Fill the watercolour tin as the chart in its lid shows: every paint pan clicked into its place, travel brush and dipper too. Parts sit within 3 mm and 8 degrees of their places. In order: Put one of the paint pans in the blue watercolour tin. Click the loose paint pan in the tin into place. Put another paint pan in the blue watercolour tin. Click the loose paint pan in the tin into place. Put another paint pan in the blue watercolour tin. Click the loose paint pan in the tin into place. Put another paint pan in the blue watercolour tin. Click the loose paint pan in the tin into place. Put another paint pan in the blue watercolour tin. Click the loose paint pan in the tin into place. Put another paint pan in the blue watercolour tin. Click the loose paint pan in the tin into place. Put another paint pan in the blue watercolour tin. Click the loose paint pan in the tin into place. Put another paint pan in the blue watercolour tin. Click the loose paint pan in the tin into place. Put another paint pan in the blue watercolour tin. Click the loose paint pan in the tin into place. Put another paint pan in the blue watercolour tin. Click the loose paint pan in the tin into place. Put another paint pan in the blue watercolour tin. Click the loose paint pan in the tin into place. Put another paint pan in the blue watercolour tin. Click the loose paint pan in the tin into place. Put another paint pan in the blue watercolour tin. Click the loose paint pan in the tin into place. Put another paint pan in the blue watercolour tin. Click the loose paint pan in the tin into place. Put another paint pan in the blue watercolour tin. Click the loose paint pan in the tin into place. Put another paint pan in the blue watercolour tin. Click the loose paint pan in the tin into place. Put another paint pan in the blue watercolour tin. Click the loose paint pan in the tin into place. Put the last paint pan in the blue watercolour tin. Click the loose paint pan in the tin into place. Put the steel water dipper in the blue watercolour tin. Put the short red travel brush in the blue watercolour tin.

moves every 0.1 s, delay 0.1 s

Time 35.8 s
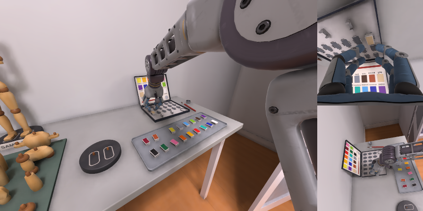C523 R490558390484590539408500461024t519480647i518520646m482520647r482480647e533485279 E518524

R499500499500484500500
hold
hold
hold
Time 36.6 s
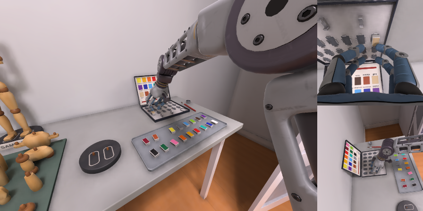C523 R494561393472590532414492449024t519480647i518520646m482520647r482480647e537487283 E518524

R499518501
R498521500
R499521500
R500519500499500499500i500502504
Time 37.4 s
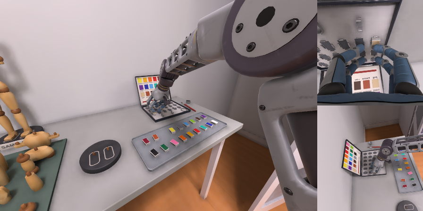C523 R494563393470590532414490449018t519480647i518514643m482520647r482480647e537487284 E518524

Ri500512509
R501511500i500515509
R500499500i500516509
R500489495i500517507
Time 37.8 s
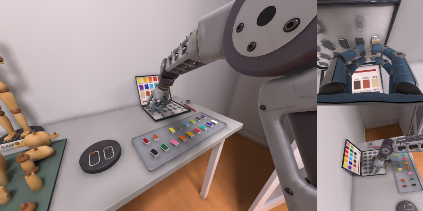C523 R494562393471591531414490449019t519480647i518515647m482520647r482480647e537487284 E518524

R498481486i500518505
R499481470i500504499
R499490454501502498500i500494496
R500499443502503498500i500491495
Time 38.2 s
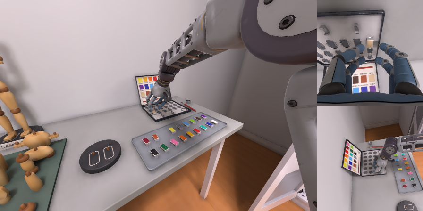C523 R494556382473591532414492450032t519480647i518528650m482520647r482480647e539481273 E518524

R499502439502503498500i500493497
R500502439501503498500
R499502440500503497500
R499502443500503498500
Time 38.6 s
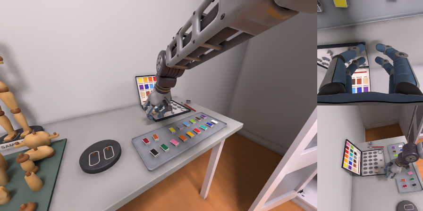C523 R494557358477590536411496454025t519480647i518521647m482520647r482480647e543474251 E518524

R499502448500503498500
R500502459501503498500
R500502469501503497500
R500501482500502498500
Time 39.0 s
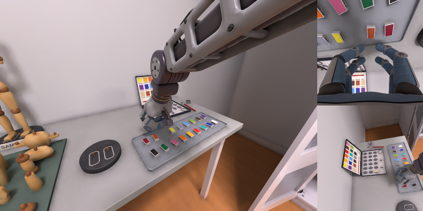C523 R494558340481590539409499458025t519480647i518521647m482520647r482480647e548472237 E518524

R499500492
hold
R500500500
hold
R501502500
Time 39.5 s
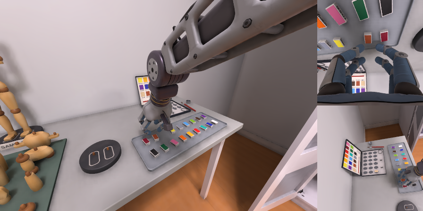C523 R494558338482591538409500458025t519480647i518521647m482520647r482480647e549472235 E518524

R502509501
R503516502
R502517501
R501515500t500502500i500497500m500497500r500503500
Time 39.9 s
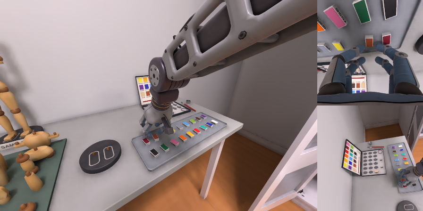C523 R495564338482591538409500458025t519480647i518521647m482520647r482480647e548472237 E518524

R501510500t500505500i500494500m500494500r500506500
R501507501t500512496i500482493m500483494r500518493
R500503500t500501500i500498500m500498500r500502500
Rt500506498i500491497m500493497r500508497
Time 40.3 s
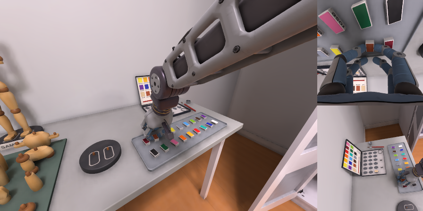C523 R495566339482591538409500458015t518484646i518515646m482509644r482491644e548472238 E518524

Rt500511496i500484494m500490496r500510496
Rt500517493i500477490m500481491r500519491
Rt500514494i500479491m500487494r500513494
R500496500t500512495i500482493m500491496r500509496
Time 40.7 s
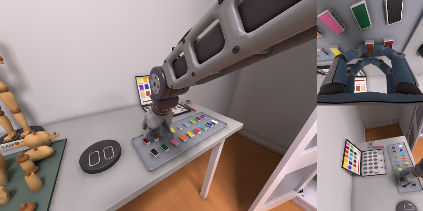C523 R495566339482591538409500458014t518485646i518515646m482506643r482495643e548472238 E518524

R500488500t500510497i500485495m500495498r500505498
R501479508500499500500t500508497i500488496m500497499r500503499
R502475520500498500500t500505498i500491497m500500501r500500501
R502481537500498500500t500503499i500495499m500504502r500496502
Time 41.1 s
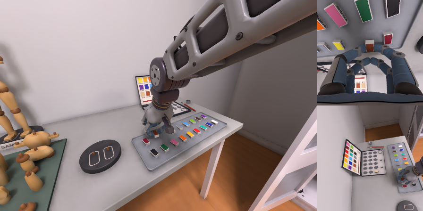C523 R496558344482591538410500457015t518484646i518515647m482507644r482493644e548472238 E518524

R502492550500498500500m500503501r500497501
R503501558500498500500
R504503560501497500500t500503499i500496498m500502500r500498500
R504503560501497500500m500502501r500498501
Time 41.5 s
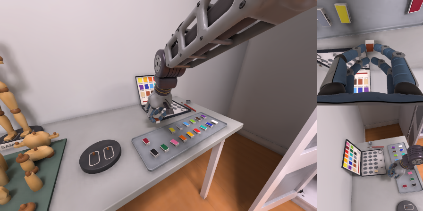C523 R497557367480591537412499453016t518484647i518516647m482510645r482490645e542475256 E518524

R503503560501498500500t500502499i500497499m500503501r500497501
R503503556500498500500t500503499i500496499m500501501r500499501
R503502551501498500500t500504499i500495499m500499500r500501500
R503501540501497500500i500494498m500498499r500502499
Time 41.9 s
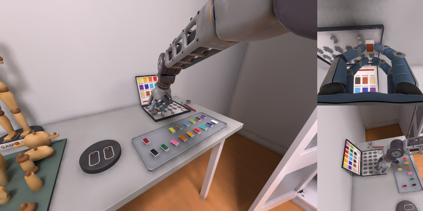C523 R497558387479591536413499451016t518484647i518516647m482511646r482489646e538483275 E518524

R502501529
R501501517501498500500
R500501508t500503499i500495499m500501501r500499501
Ri500496499
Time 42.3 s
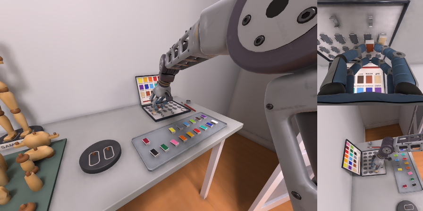C523 R498559395478591536414500448016t518484647i518516647m482510645r482490645e537486283 E518524

Rt500502499m500502501r500498501
R500500499i500496499
Ri500497499
Rm500501500r500499500
R501504501500501500500m500501500r500499500
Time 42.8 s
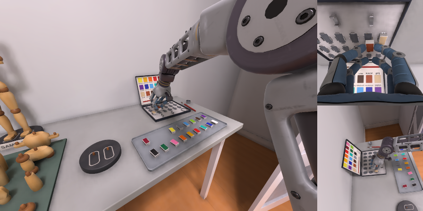C523 R498559395478591536414500448016t518484647i518516647m482512646r482488646e537486282 E518524

R503511502500502500500
R503514502
R502512501t500503499i500495498m500498499r500502499
R501508500t500502500i500498500m500499500r500501500
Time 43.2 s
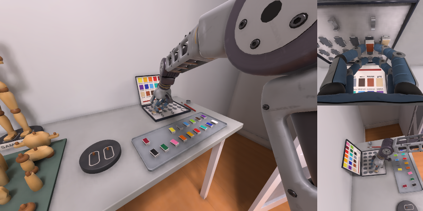C523 R499563396479591537413500450016t518484647i518516647m482512646r482488646e537487283 E518524

R500506500t500499500i500501500m500501500r500499500
R500503500
Rm500502500r500498500
R500500500t500499500i500502500m500502500r500498500
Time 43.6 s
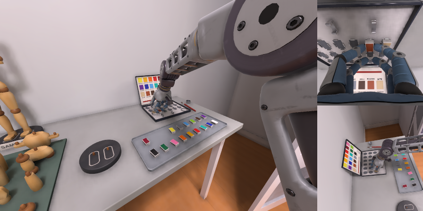C523 R499564396479591537413500450018t518483647i518516647m482513646r482487646e537487284 E518524

R500498500t500498500i500503500m500503500r500497500
R500493500t500496499i500507500m500504500r500496500
R500487500i500507500
R506488504498500502500t500499500i500503500m500504500r500496500
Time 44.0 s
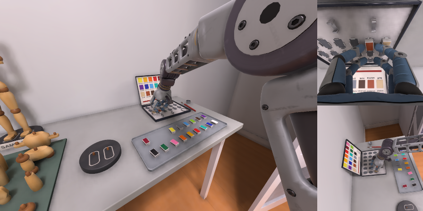C523 R499562396479591537413500450026t518479646i518521647m482517646r482484646e537487283 E518524

R516494509496500507500m500503501r500496501
R517502510496500507500i500498500m500503501
R509509505498500504500
R500515501
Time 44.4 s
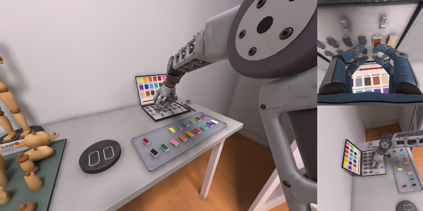C523 R503562398472590533414492450026t518479647i518521647m482520647r482480647e540489287 E518524

R498521500
R499522501
R500520501
Ri500502505
